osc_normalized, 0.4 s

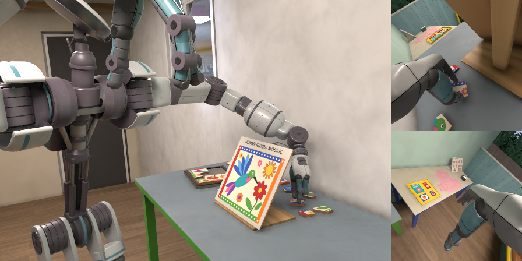R 649 -243 546, 0 0 -100, 100 0 0, 119, tips 21 -14 152, 30 130 154, 6 130 155. L 420 681 35, -7 -8 -99, -69 72 -1, 18, tips 21 -30 154, 23 -83 155, 9 -54 85. Base. Camera 969 -515 538, -66 73 -16, 75 66 -6

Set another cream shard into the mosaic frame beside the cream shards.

[0.000, 0.000, 0.000, 0.000, 0.000, 0.000, -1.00, 0.000, 0.000, 0.000, 0.000, 0.000, 0.000, 0.000, 0.000, 0.000, 0.002, -0.001, 0.126, 0.000, 0.000, 0.000, 0.94, 0.000, 0.000, 0.000, 0.000, 0.000, 0.000, 0.000, -0.001, -0.025, 0.000, 0.000, 0.000]
